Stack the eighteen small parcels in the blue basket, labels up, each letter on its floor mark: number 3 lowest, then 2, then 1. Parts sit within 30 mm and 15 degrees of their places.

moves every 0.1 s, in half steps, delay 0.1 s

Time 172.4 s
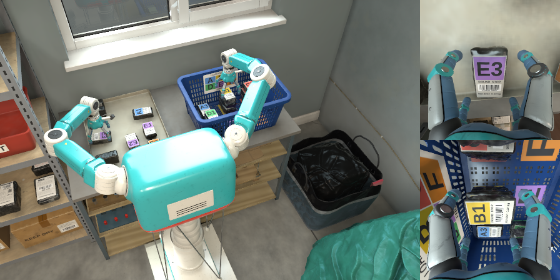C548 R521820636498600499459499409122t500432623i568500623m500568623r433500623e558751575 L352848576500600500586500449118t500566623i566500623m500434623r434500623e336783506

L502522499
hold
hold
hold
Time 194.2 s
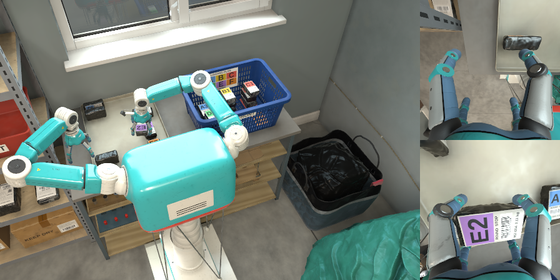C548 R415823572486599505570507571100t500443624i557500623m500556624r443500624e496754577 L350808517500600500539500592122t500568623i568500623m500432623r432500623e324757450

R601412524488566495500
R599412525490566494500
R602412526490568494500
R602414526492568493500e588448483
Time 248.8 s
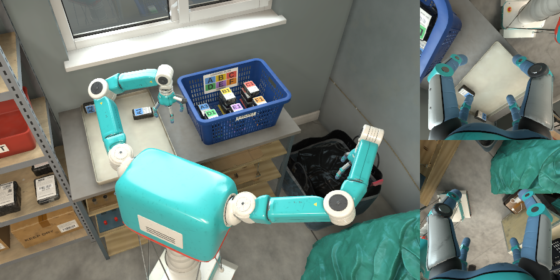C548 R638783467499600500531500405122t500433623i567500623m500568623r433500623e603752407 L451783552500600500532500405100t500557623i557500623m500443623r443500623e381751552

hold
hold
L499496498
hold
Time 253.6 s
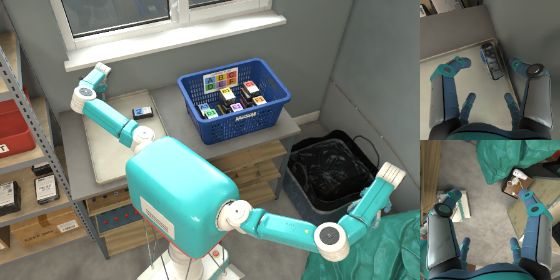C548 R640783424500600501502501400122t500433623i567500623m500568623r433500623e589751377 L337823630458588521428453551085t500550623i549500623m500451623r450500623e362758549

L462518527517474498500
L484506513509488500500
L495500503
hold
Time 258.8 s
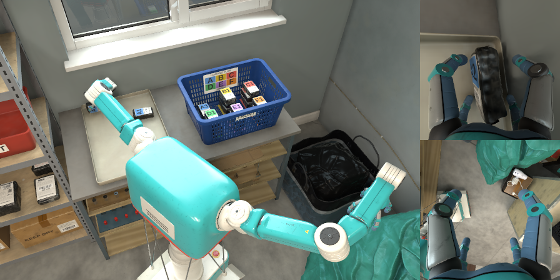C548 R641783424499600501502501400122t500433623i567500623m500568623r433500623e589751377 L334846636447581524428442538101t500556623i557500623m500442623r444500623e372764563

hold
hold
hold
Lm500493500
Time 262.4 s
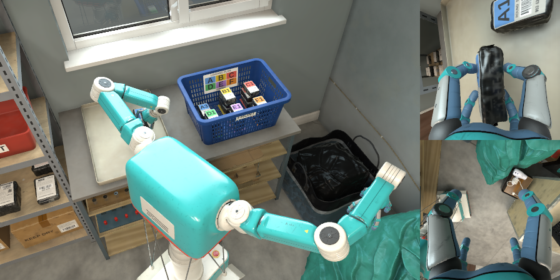C548 R641783424499600500502500400122t500433623i567500623m500568623r433500623e589752377 L410837585438576519555525580065t500538622i536500623m500460623r465500622e379762569

L518506486492510502500i480503493m506513497r512503497
L504500495i479503493m506512497r512503497
Li479503493m506512497r512503497
Li479503493m506512497r512503497
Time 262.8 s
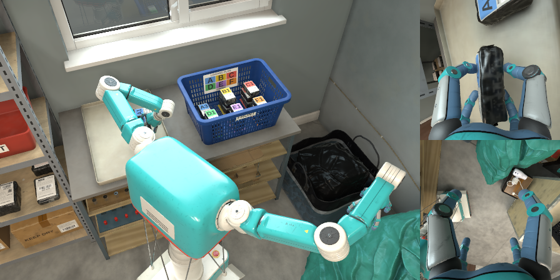C548 R641783424499600500502500400122t500433623i567500623m500568623r433500623e589752377 L413838583438577519559528576064t500538622i536500623m500461623r465500622e381763571

L499498498t501488497i480503493m506512497r512503497
L497510499500498500500i480503493m506512497r511504497
L496522497i480503493m507511497r511504497
L496530497t501490498i481504494m507511498r511504498
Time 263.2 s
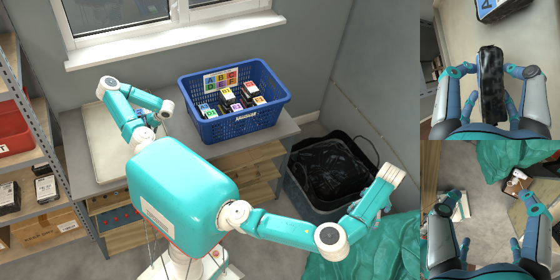C548 R641783424499600500502500400122t500433623i567500623m500568623r433500623e589752378 L412840583438576518558529577064t500538622i536500623m500461622r465500622e382764571

L496534497i481504494m507511498r511504498
L497526499i481504494m507511498r511504498
L500512500t501489498i480504494m507511498r511504498
L499502498i480504494m507511498r511504498
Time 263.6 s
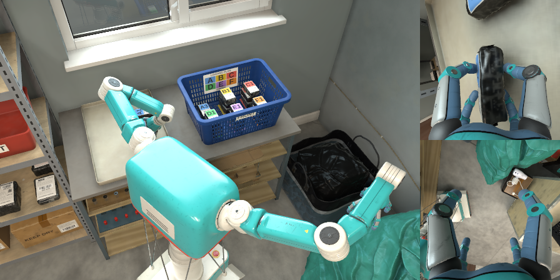C548 R641783424499600500502500400122t500433623i567500623m500568623r433500623e589752378 L412846583438576518558529576064t500538622i536500623m500461622r465500622e383766573

Lt501489498i480504494m507510498r510504498
L499498498t501489498i480504494m508510498r510504498
Lt501489498i480504494m508510498r510505498
Lt501492499i485503496m506508499r508503499
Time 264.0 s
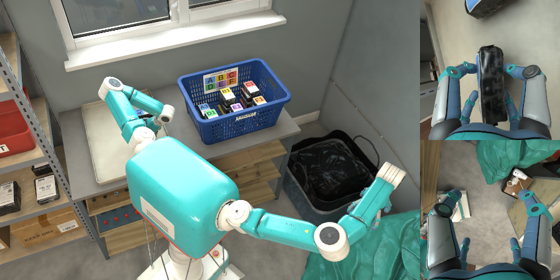C548 R641783424499600500502500400122t500433623i567500623m500568623r433500623e589752378 L412847583438577518558529576064t500538622i536500623m500461622r465500623e383767573

L500496500t500497500i495501499m502503500r503501500
Lt500501500i501500500m500499500r499500500
L503496501t500502500i502500500m500498500r498500500
Lt500503500i503500500m500497500r497500500
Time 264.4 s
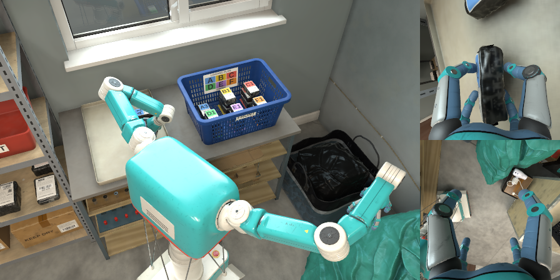C548 R641783424499600500502500400122t500433623i567500623m500568623r433500623e589752378 L412846583438577518558529576067t500540623i537500623m500459623r463500623e384767573

L502496499t500504500i504500500m500496500r496500500
L502494499t500512500i514500500m500488500r484500500
L503494501t500519500i521500500m500481500r477500499
L505494502t500525500i527500500m500475500r472500500
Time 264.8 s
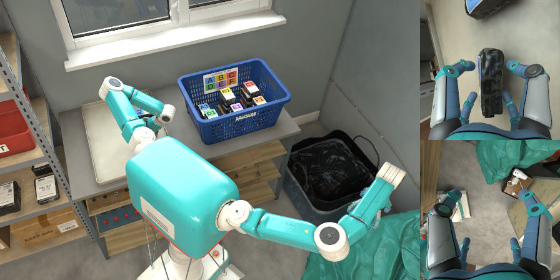C548 R641783424499600500502500400122t500433623i567500623m500568623r433500623e589752378 L413846583438576518558529576089t500551623i549500624m500449623r451500623e384766573

L516486505t500522500i523500500m500479500r477500500e513492507
L526476511497500499500t500513500i516500499m500486500r485500500
L532466515492508497500t500506500
L532460515485516492500
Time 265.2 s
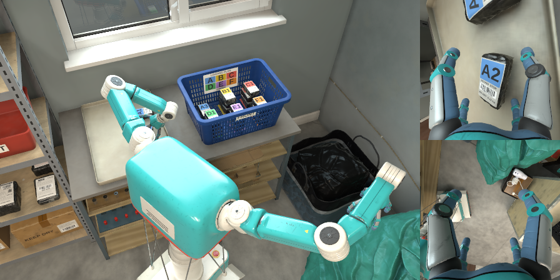C548 R641783424499600500502500400122t500433623i567500623m500568623r433500623e589752377 L418841586439578517560530574126t500573623i572500623m500427623r427500623e387765575

L518460513474532484500t500499500
L500466509462546479500t500499500r501500500
L487472505457560473500
L479476502457568469500
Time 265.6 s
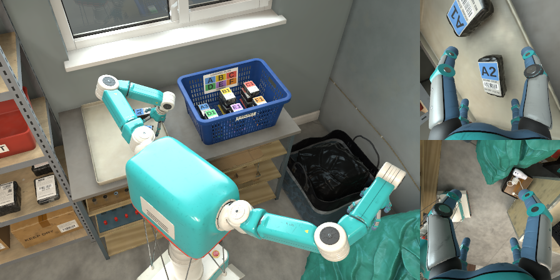C548 R641783424499600500502500400122t500433623i567500623m500568623r433500623e589752378 L420835588457590512584534542126t500572623i573500623m500427623r427500623e377760566

L476478501462572466500
L476480501466574466500
L478484500474572468500e451498433
L481488503482564469500e462504445
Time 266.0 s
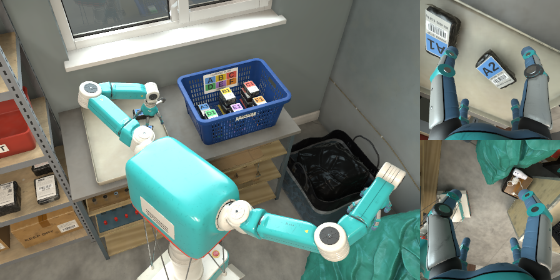C548 R641783424499600500502500400122t500433623i567500623m500568623r433500623e590752378 L415831588486599504598514485126t500573623i573500623m500427623r428500623e363757550

L486490503487548475500
L489494501494530485500
L495496498496516493500
L497498499499506498500
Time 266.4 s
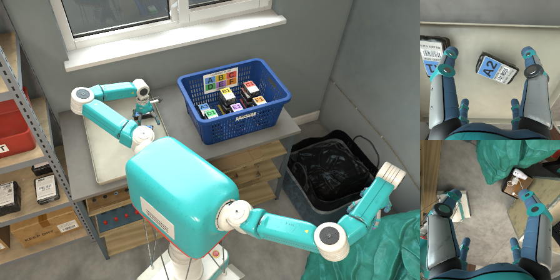C548 R641783424499600500502500400122t500433623i567500623m500568623r433500623e590752378 L414830588500600500592500460126t500573623i573500623m500427623r428500623e359758544

L500498500
hold
L499500498500502500500
L497508490500516500500
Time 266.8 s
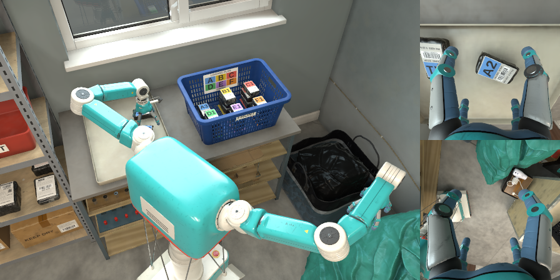C548 R641783424499600500502500400122t500433623i567500623m500568623r433500623e589752378 L414830588500600500591500459126t500573623i573500623m500427623r428500623e359758544

L495520482500532500500
L492538475500552500500
L491556471500562500500
L493566479500544500500
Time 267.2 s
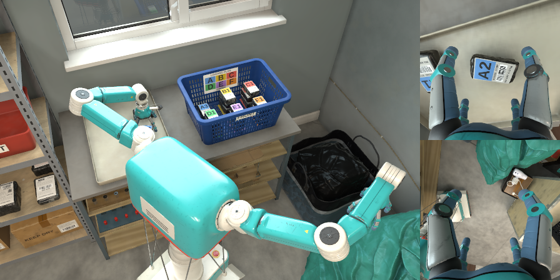C548 R641783424499600500502500400122t500433623i567500623m500568623r433500623e589752378 L412839583500600500572500430126t500573623i573500623m500427623r428500623e359757543

L496564488500522500500e512506523
L498548496500508500500e509508522
L500530500e507506517
L500512500500500500500
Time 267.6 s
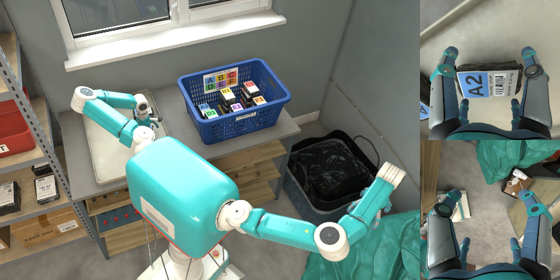C548 R641783424500600500502500400122t500433623i567500623m500568623r433500623e589751377 L412850582500600500564500423126t500573623i573500623m500427623r428500623e361758547

hold
hold
L499498498t500496500i495500500m500504500r504500500
L499500498t500488500i487500500m500512500r512500500
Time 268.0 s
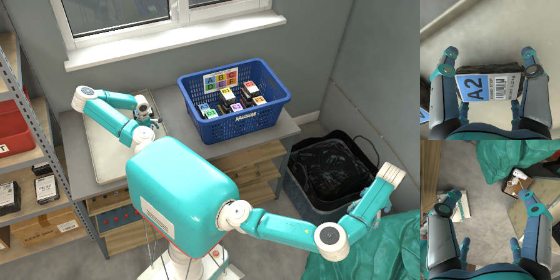C548 R641783424499600500502500400122t500433623i567500623m500568623r433500623e589751377 L412850582500600500564500423126t500572623i572500623m500428624r428500623e361758548

Lt500488500
Lt500490499i489500499m500510499r510500499
L500498500t500494500i489500500m500510500r510500500
Lt500495500i495500500m500511500r510500500
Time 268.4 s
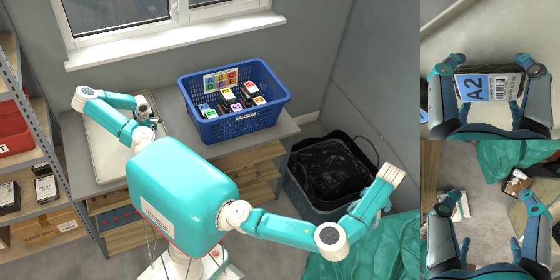C548 R641783424499600500502500400122t500433623i567500623m500568623r433500623e589751377 L412851582500600500564500423104t500558623i557500623m500441623r442500623e361758548

Lt500495500i494500500m500504500r505500500
Lt500500501i497500500m500501500r501500500
L500490500t500500501i488500500m500509500r508500500
L500480500t500493502i481500500m500519500r518500500
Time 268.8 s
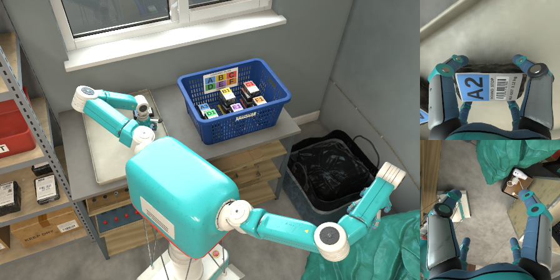C548 R641783424499600500502500400122t500433623i567500623m500568623r433500623e589751377 L412850582500600499564500423101t500558624i554500623m500444623r445500623e361758548

L504460503t500488501i476500499m500523500r523500499
L512440505500498500500r520500499
L525422514500496500500m500521499
L542408523500492500500
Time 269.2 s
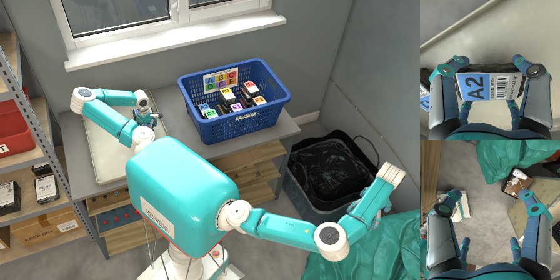C548 R640783424500600500502500400122t500433623i567500623m500568623r433500623e589751377 L415838584500600500565500424097t500556624i553500623m500446624r448500624e360758545

L557400531500490500500
L566398536501488502500
L569396536501488502500
L570396538502488499500
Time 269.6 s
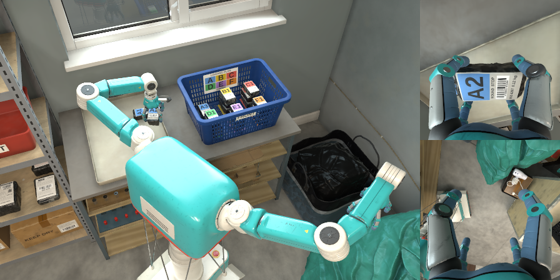C548 R641783424500600500502500400122t500433623i567500623m500568623r433500623e589751377 L429817591499600500572500430097t500556624i553500623m500446624r448500624e367757555

L571396537502488499500
L571398537500488500500
L579410543500486500500
L586428548500484500500e590482557
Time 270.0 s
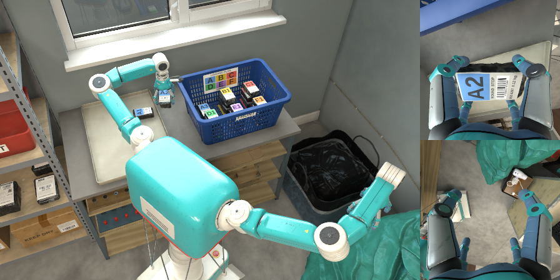C548 R641783424500600500502500400122t500433623i567500623m500568623r433500623e589751377 L445795600500600500578500438097t500556624i553500623m500446624r448500624e382755568

L598452553502484499500e601478551
L606472555502482499500i477501498m501521499r519501499
L607494559502482499500i477501498m501521499r519501499
L605514558502482499500i477501498m501521499r519501499
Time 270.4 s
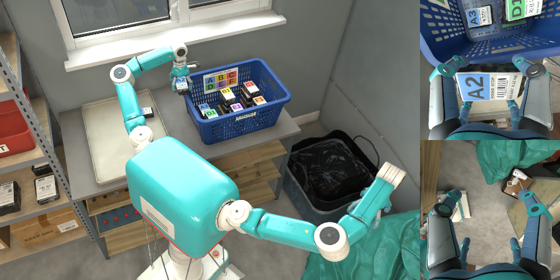C548 R641783424500600500502500400122t500433623i567500623m500568623r433500623e589751377 L468789612500600500586500448097t500556624i553500623m500446624r448500624e406751578

L594540550502484499500i477501498m502521499r519501499
L578566541500486500500i477501498m502521499r519502499
L552592531500490500500i477502498m502521499r519502499
L532612522502494499500i477502498m502521499r519502499e527544513
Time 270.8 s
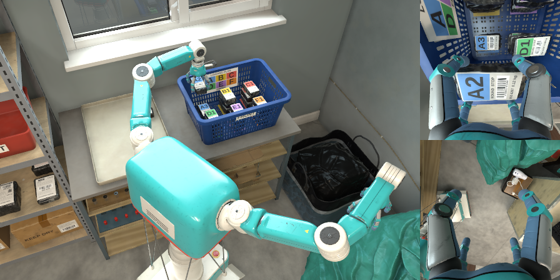C548 R641783424499600500502500400122t500433623i567500623m500568623r433500623e589751377 L485803622499600499591500458097t500556624i553500623m500446624r448500624e424757583

L517614511i477502498m502521499r519502499e510542511
L508602503i477502498m502521499r519502499e503542510
L503574501i477502498m502521499r519502499e501530506
L500546500i477502498m502521499r519502499
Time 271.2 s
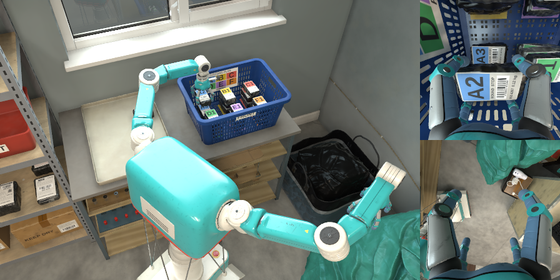C548 R641783425499600500502500400122t500433623i567500623m500568623r433500623e589752378 L488825623500600500591501459097t500556624i553500623m500446624r448500624e426766585

L499518498i477502498m502521499r519502499
L499504498i477502498m502521499r519502499
Li477502498m502521499r519502499
Li477502498m503521499r519502499
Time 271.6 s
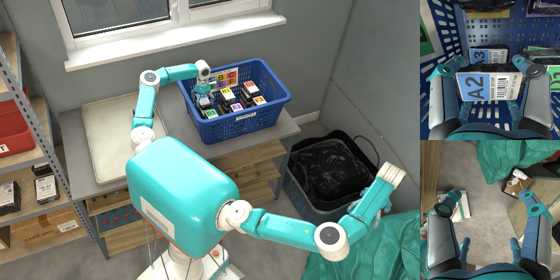C548 R641783425499600500502500400122t500433623i567500623m500568623r433500623e589752378 L488828624500600500591500459097t500556624i553500623m500446624r448500624e427767585

L497498499500498500500i477502498m503521499r519502499
L497512499i477503498m503521499r519503499
L496530500497496499500i477503498m503521499r519503499
L497544499496496500500i477503498m503521499r519503499
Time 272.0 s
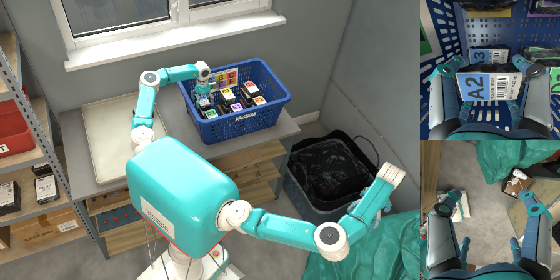C548 R641783424499600500502500400122t500433623i567500623m500568623r433500623e589752378 L488832624500600500592500460097t500556624i553500623m500446624r448500624e427769586

L497546499498496501500i477503498m503521499r519503499
L497532499i477503498m503521499r519503499
L497516499500498500500i477503498m503521499r519503499
L499504498i477503498m503521499r519503499
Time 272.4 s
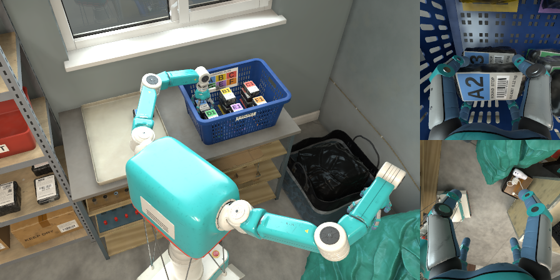C548 R641783425499600500502500400122t500433623i567500623m500568623r433500623e589752378 L487840624499600498593500462097t500556624i553500623m500446624r448500623e427773586

Li477503498m503521499r519503499
Li477503498m503521499r519503499
Li476503498m503521499r519503499
Lt500493501i482502500m502516500r514502500
Lt500497500i494501500m501505500r505501500
Lt500501500i501500500m500499500r499500500
L499498498t500502500i502500500m500498500r498500500
L497494499t500503500i503500500m500497500r497500500
L498484501t500504500i504500500m500496500r496500500
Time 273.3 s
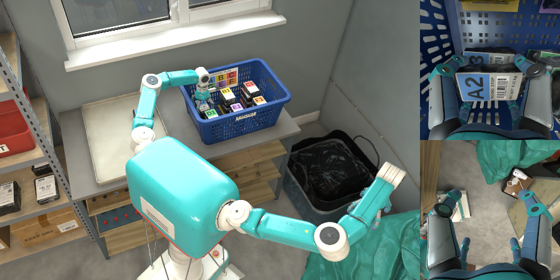C548 R641783424499600500502500400122t500433623i567500623m500568623r433500623e589752378 L487840623500600498593500462102t500559624i555500623m500443623r446500623e427773586

L500470500t500512499i514500500m500487500r485500500
L499444498t500512500i517500500m500485500r482500500
L497418499t500508500i513500500r486500500
L495394498t500504499r494500499
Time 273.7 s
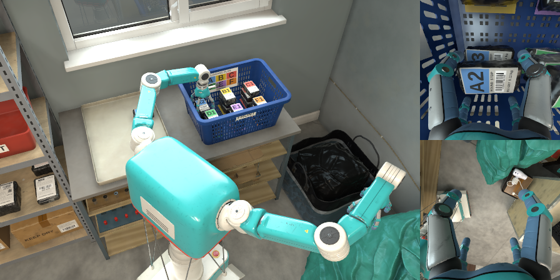C548 R641783425499600500502500400122t500433623i567500623m500568623r433500623e589752378 L487832624499600498593500462126t500571624i571500623m500429624r430500624e426768586

L493380499
L486376498m500501500
L476382497500502500500
L451404496500504500500
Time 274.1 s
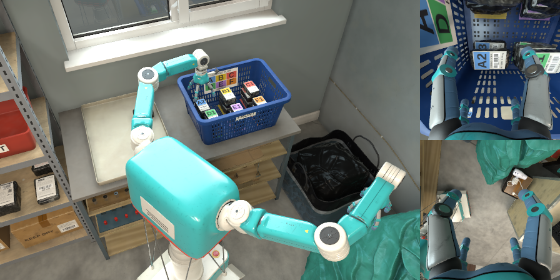C548 R641783425499600500502500400122t500433623i567500623m500568623r433500623e589752378 L485806624500600498593500462126t500573623i573500623m500427623r427500623e425758583

L423432495500504500500
L396462495500506500500e412480483
L379484493500506500500
L372494492500506500500
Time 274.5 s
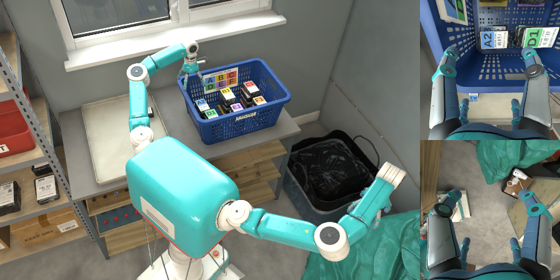C548 R641783425499600500502500400122t500433623i567500623m500568623r433500623e590752378 L467794623500600499591500459126t500573623i573500623m500428623r427500623e407754579

L372500492501508502500
L375516493501508502500
L382532494500506500500
L393554495500504500500
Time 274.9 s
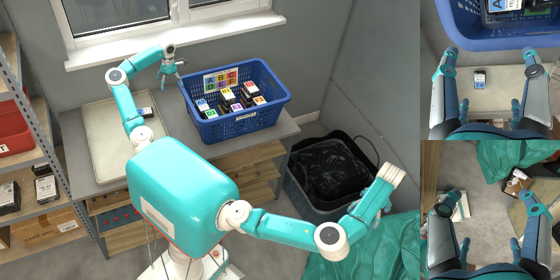C548 R641783424499600500502500400122t500433623i567500623m500568623r433500623e590752378 L439797621500600499589500454126t500573623i573500623m500428623r427500623e386756571

L402574494500504500500
L408586496500506500500
L412590496
L419586495500504500500
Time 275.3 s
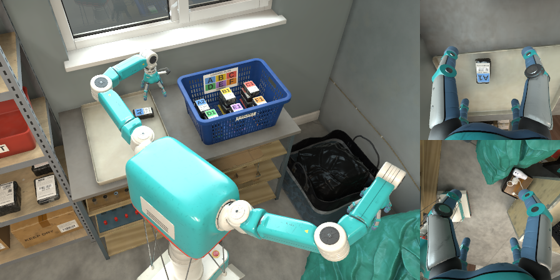C548 R641783424499600500502500400122t500433623i567500623m500568623r433500623e590752378 L418813621500600500587500451126t500573623i573500623m500428623r427500623e373758562

L427576495500504500500
L446554496
L468534499502502499500
L486514498
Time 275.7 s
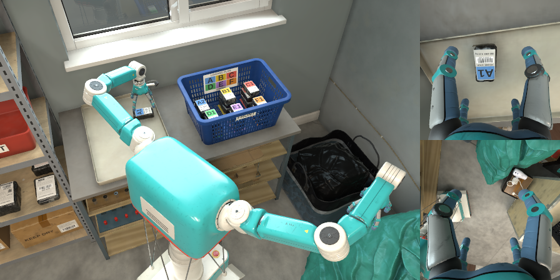C548 R640783424499600500502500400122t500433623i567500623m500568623r433500623e590752378 L404828620500600500586500449126t500573623i573500623m500428623r427500623e369758558

L495502498
hold
hold
L501512502
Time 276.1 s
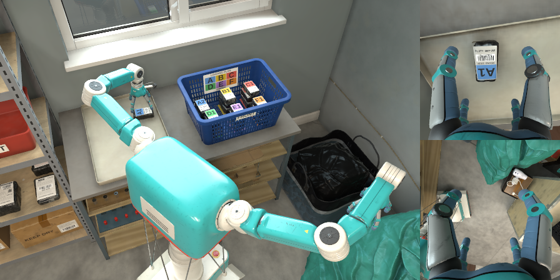C548 R641783424499600500502500400122t500433623i567500623m500568623r433500623e589752378 L403830620500600500586500448126t500573623i573500623m500428623r427500623e369758558

L501530506498498501500
L501552511498496501500
L501568511500496500500
L501568506
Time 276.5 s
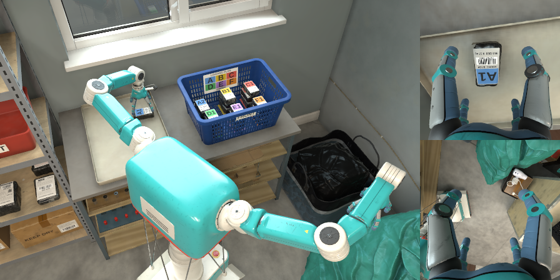C548 R641783424499600500502500400122t500433623i567500623m500568623r433500623e589752378 L403839621499600499587500450126t500573623i573500623m500428623r427500623e372760562

L499558503500498500500
L500538500
L500522500
L500508500
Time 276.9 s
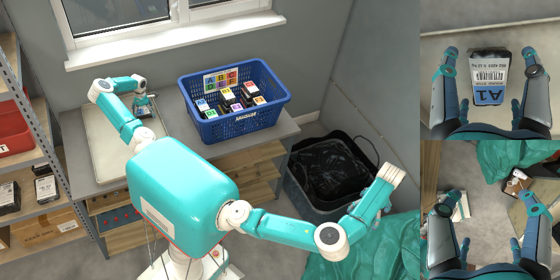C548 R641783424499600500502500400122t500433623i567500623m500568623r433500623e589752378 L403850622499600499587500451126t500573623i573500623m500428623r427500623e375763565

L499500498
hold
hold
L500498500t500495500i495500500m500504500r505500500
L500500500t500487500i488500500m500512500r512500500
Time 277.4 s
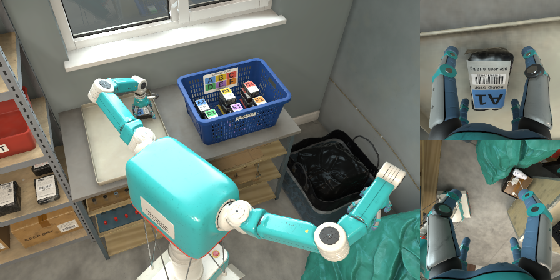C548 R641783424499600500502500400122t500433623i567500623m500568623r433500623e589752378 L403851622499600499587500451126t500572623i572500624m500429623r428500623e375763565

Lr512500500
Lt500490500i490500499m500510499r511500499
Lt500494500i490500499m500510499r511500499
Lt500495500i490500500m500510500r510500500
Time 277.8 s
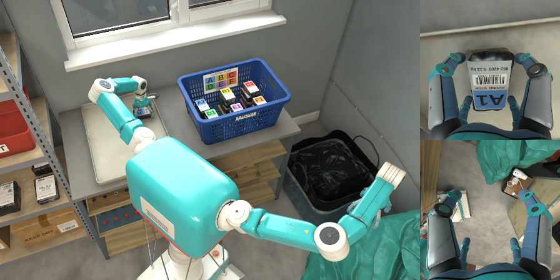C548 R641783424499600500502500400122t500433623i567500623m500568623r433500623e589752378 L403851622499600499587500451103t500558623i558500623m500442623r443500623e375763566

Lt500495500i495500500m500499500r506500500
L499496498t500503501i496500501m500505501r506500501
L499488498t500498502i487500501m500515501r515500501
L500474500t500491501i478500499m500525499r523500499
